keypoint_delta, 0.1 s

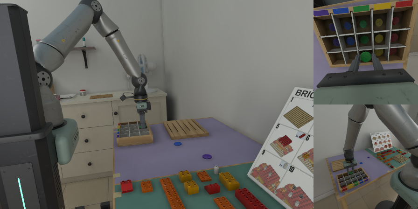R -89 316 1030, 0 100 0, -15 0 99, 36. Base. Camera 369, -1 21 98, 100 6 0

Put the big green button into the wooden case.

R500500500502500487498500512 B500500500
